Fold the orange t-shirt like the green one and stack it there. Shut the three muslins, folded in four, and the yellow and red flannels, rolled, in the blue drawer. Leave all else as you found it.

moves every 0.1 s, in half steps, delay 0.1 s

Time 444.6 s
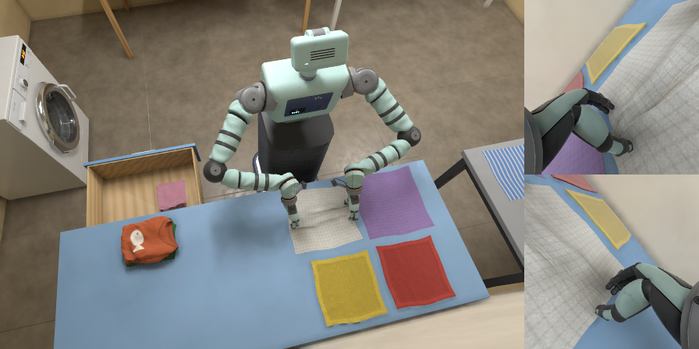C565 R536830349500600500522500402030t513518605i518561605m503561605e458769379 L599834361500600500478500598060t513497604i518425605m504423605e656780425

Lm500492500
Lm500495501
hold
Lt500501500m500499501
Lt500506500i500495500m500495500
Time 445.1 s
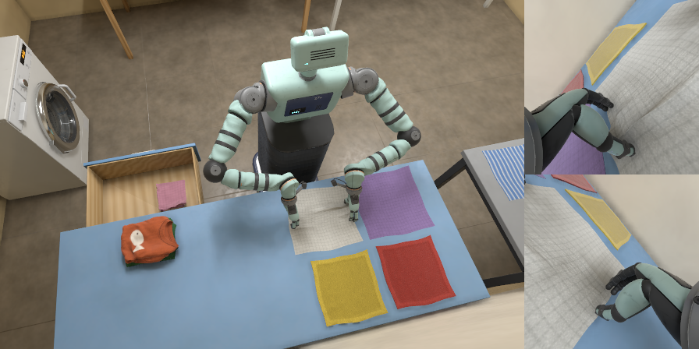C565 R536830349500600500522500402030t513518605i518561605m503561605e458769379 L599834361500600500478500598071t513501604i518420605m503415605e656780425

hold
Lm500495500
hold
Lt500503499i500496499m500495500
Lt500503499
L500500502
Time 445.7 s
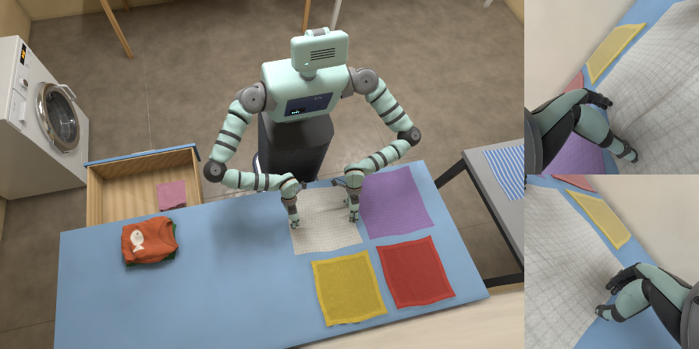C565 R536830349500600500522500402030t513518605i518561605m503561605e458769379 L599834361500600500478500598081t512508604i518413605m503408605e656780425

hold
Lm500501500
L500500502m500502500
hold
Lm500503500
Lm500504500
L502500502m500505501
hold
Lm500505501
hold
Lm500505501
hold
Lm500505502
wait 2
Lm500505501
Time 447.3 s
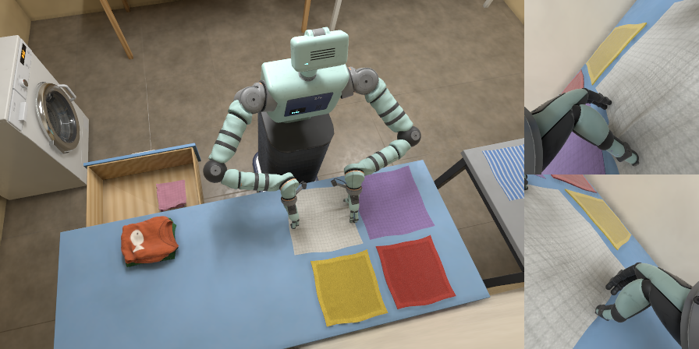C565 R536830349500600500522500402030t513518605i518561605m503561605e458769379 L599835361501600500478501598081t512510603i518411604m503411605e656780425

L499500504
hold
L500500502
hold
hold
hold
hold
Lm501504501
hold
hold
Lm500503501
Lm500503501
hold
hold
Lm500502501
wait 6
Lm500502500
L500500502
Lm500501500
hold
hold
Lm501501500
hold
hold
L500500502
Lm500501501
Lm500500501
hold
hold
L500502502
hold
L502498502
L502488502
L500478502t500497501i500503501m500505500
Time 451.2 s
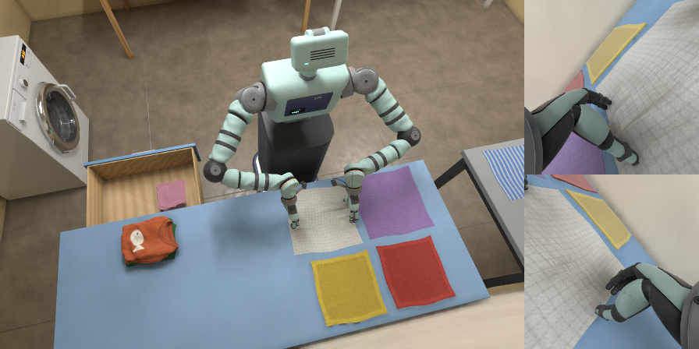C565 R536830349500600500522500402030t513518605i518561605m503561605e458769379 L599834361501600500478500597081t512510603i518411604m504410606e656780425

L500470502
L500470502m500503499
L500482502
hold
hold
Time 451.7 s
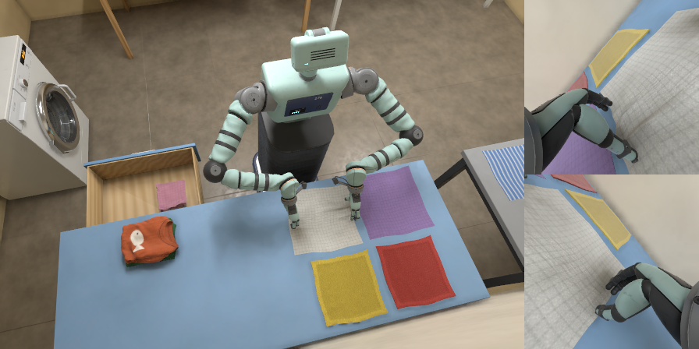C565 R536830349500600500522500402030t513518605i518561605m503561605e458769379 L599829361500600500478500597080t513507604i518414605m504415605e657778424

Lt500495500i500505500m500505500
Lt500489500i500511500m500511500
Lt500488500i500512500m500513500
Lt500489500i500512500m500513501
Lt500489500i500512500m500512500
Lt500487500i500512500m500512500
